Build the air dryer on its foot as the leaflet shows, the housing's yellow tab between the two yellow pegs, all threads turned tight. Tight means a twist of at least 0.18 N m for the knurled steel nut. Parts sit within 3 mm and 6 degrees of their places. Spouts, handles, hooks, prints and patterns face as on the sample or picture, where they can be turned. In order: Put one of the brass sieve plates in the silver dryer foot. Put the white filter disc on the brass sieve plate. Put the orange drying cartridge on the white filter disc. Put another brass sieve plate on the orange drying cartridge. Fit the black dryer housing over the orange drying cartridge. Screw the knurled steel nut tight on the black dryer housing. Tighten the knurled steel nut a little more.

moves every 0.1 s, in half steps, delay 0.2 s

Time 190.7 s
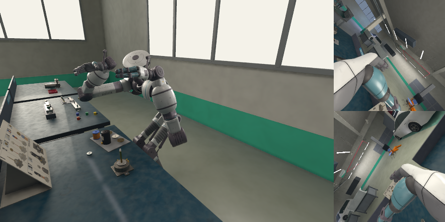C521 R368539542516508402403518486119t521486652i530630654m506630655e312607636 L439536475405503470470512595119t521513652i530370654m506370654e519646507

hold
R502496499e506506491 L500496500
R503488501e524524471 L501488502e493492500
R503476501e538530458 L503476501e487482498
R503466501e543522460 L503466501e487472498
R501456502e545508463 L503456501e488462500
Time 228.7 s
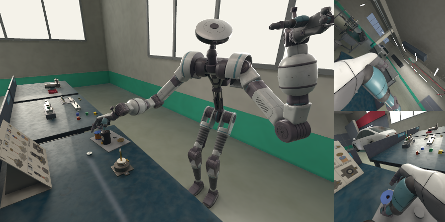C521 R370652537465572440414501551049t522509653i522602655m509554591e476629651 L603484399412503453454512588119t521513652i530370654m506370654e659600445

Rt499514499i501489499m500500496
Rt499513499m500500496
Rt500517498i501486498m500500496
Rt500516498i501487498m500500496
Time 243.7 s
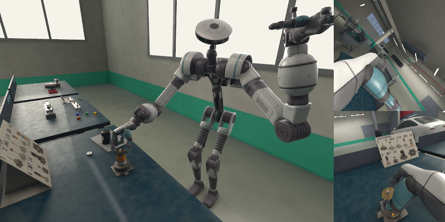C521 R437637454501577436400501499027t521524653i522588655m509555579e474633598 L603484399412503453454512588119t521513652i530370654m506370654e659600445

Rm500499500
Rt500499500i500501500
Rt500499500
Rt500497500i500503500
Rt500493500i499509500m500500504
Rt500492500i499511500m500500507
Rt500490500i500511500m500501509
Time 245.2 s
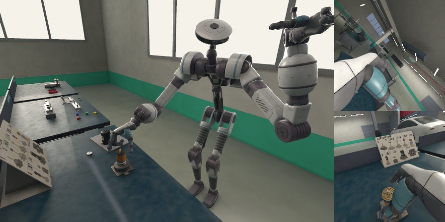C521 R437637454501577436400501499069t521497654i521618655m509554592e475633598 L603484399412503453454512588119t521513652i530370654m506370654e659600445

hold
hold
hold
hold
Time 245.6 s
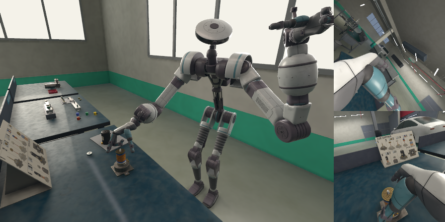C521 R437637454501577436400501499080t521490653i521626654m509554593e475633598 L603484399412503453454512588119t521513652i530370654m506370654e659600445

R499498503
R500484519502506499500
R499472536503514501500e495498510
R496466554503518501500e494498520
R490472565504520500500e497500525
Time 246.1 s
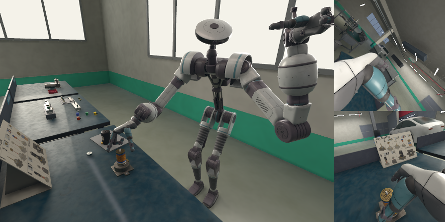C521 R436634457500577437400501502079t521491653i521625654m509554593e474633599 L603484399412503453454512588119t521513652i530370654m506370654e659600445

R488480561503526498500e504506514
R487492552505532497500
R484504554508536498500
R478508563508536498500
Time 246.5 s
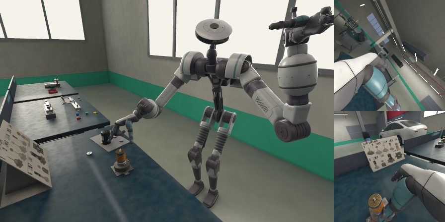C521 R434629470489579439402502519079t521491653i521625654m509554593e474633603 L603484400412503453454512588119t521513652i530370654m506370654e659600445

R476512571508538498500e510508508
R473512575506538499500e508506509
R471512576506538499500e508506509
R471514576507538496500e507506507
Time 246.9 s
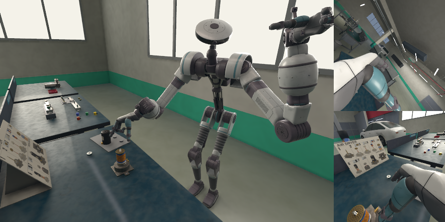C521 R429631484476581447410502545079t521491653i521625654m509554593e477636604 L603484399412503453454512588119t521513652i530370654m506370654e659600445

R472514573507540496500e505504504
R471512572508540498500
R477510559508534498500e515510491
R482506544505528497500e560536461
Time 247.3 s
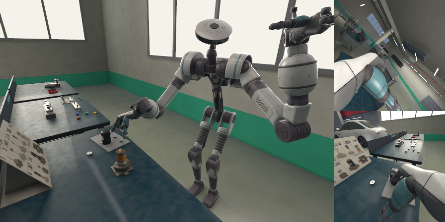C521 R422634501465584459426502568079t521491653i521625654m509554593e478637606 L603484399412503453454512588119t521513652i530370654m506370654e659600445

R485506537505526497500e593552441
R486512546506526499500e591544446
R481514556506528499500e575532461
R473516568503532498500e568526461
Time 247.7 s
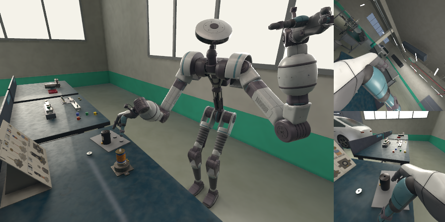C521 R418635511460586469442502581079t521491653i521625654m509554593e489644600 L603484399412503453454512588119t521513652i530370654m506370654e659600445

R474520572503534498500e564520459
R478518560505530497500e550512463
R486512542503522498500e532504469
R493506523503512501500e517502482
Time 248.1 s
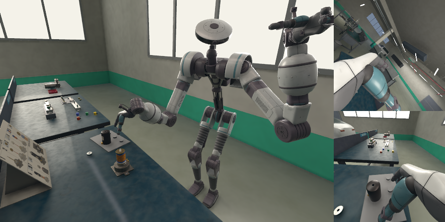C521 R412639526457588480461501592079t521491653i521625654m509554593e504649592 L603484400412503453454512588119t521513652i530370654m506370654e659600445

hold
hold
R500502500
R496502498t500502500i500498500
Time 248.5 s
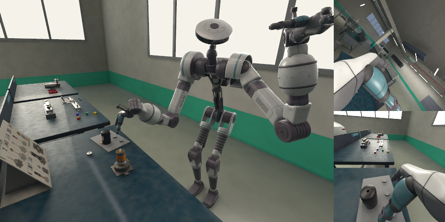C521 R411640530456588485468500595079t521490653i521625654m509554593e509650588 L603484399412503453454512588119t521513652i530370654m506370654e659600445

R479506480t500505500i500495500
R458512465t500508500i500492500
R444514466497500499500t500510500i500491500
R440514475496500500500t500511500i500490500
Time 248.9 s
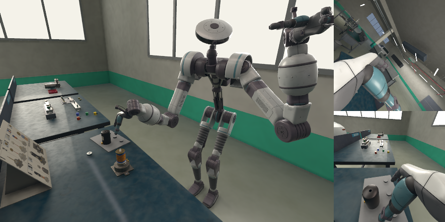C521 R408641528455588485468500595073t522494653i521621654m509554593e508649586 L603484400412503453454512588119t521513652i530370654m506370654e659600445

R446510481t500511500i500490500e470482486
R458508486t500511500i500489500
R474504492t500511500i500489500
R488502496t500510500i500489500
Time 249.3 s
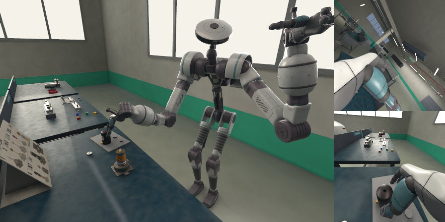C521 R396644522456588484468502595054t522507653i521609654m509554593e502645580 L603484399412503453454512588119t521513652i530370654m506370654e659600445

Rt500509500i501489500
Rt500509500i501489500
Rt500509500i500501500
Rt500501500i500497500m500500499
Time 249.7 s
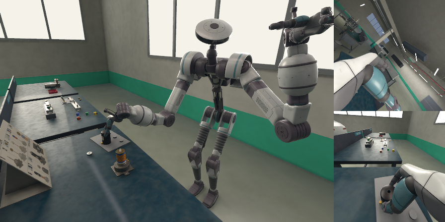C521 R394644521455588483468502595036t522518653i522596654m509554593e500644579 L603484399412503453454512588119t521513652i530370654m506370654e659600445

Rt500508499i501489499m500500496
Rt501513498i502480497
R500498500500498500500t501516497i502481497m500500496
R500480500500486500500t501520496i503479496m500500496
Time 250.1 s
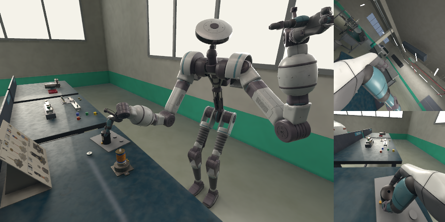C521 R394644521455588483468502595035t521520654i522595655m509554591e500644579 L603484399412503453454512588119t521513652i530370654m506370654e659600445

R502460496500474500500m500500496
R504448488500466500500t501520497m500500496
R509452476500464500500m500500496
R507466477500464500500e486502527
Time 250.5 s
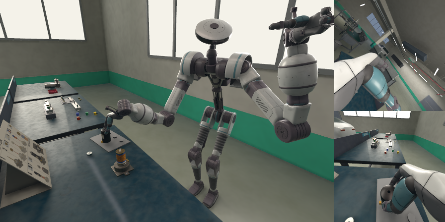C521 R394639521458588478456502590034t522520653i522594654m509554586e499644582 L603484399412503453454512588119t521513652i530370654m506370654e659600445

R506482482500462500500m500500496e488506538
R505490485500462500500e492508540
R505488485497462499500e492504537
R508486479497460499500m500501498
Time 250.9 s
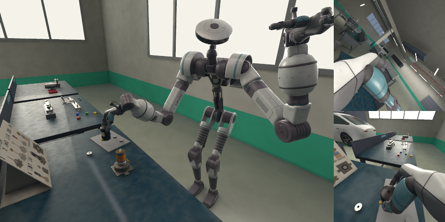C521 R396633515466588468433501574034t521520653i522593654m509555581e496645588 L603484399412503453454512588119t521513652i530370654m506370654e659600445

R509486473500460500500
R509488469500460500500
R508488467497460499500
R509488469497462499500
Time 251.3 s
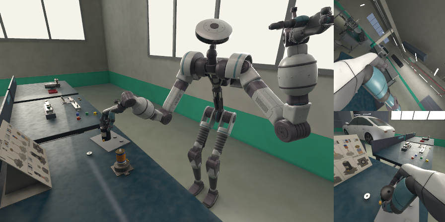C521 R398630510476588460415501552034t521520653i522593654m509555579e494645594 L603484400412503453454512588119t521513652i530370654m506370654e659600445

R511486468499462498500e478492521
R511486468499462498500
R509486469498460501500
R508488467497460499500
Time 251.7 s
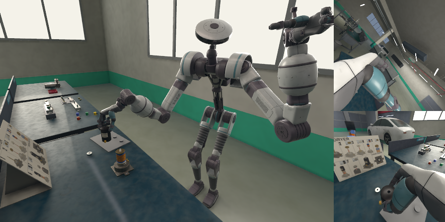C521 R401627502489588454403501526034t521520653i522593654m509556579e490644598 L603484399412503453454512588119t521513652i530370654m506370654e659600445

R508488467499462498500
R510486466499462498500
R510486466499460498500
R507486465497460499500
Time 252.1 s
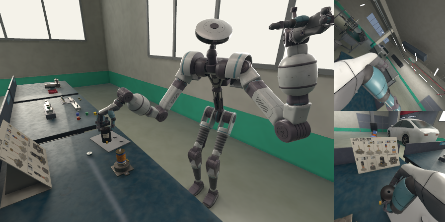C521 R404624495503588453400501497034t521520653i522593654m509556579e485641601 L603484399412503453454512588119t521513652i530370654m506370654e659600445

R507486465497462499500
R509486464499462498500
R509488464499460498500
R509486464497460499500
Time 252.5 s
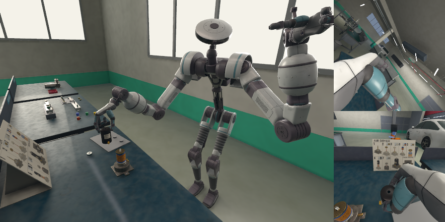C521 R406621487516588456405501468034t521520653i522593654m509556579e479636600 L603484399412503453454512588119t521513652i530370654m506370654e659600445

R509486464497462499500
R509486464499462498500
R509486464500462500500
R509486464500462500500
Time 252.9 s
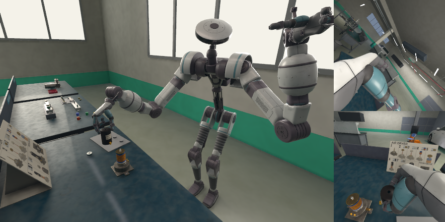C521 R409619480528588462419501442034t521520653i522593654m509556579e472631597 L603484399412503453454512588119t521513652i530370654m506370654e659600445

R510486463499462498500
R510486463499462498500
R510486463499462498500
R510486463499462498500
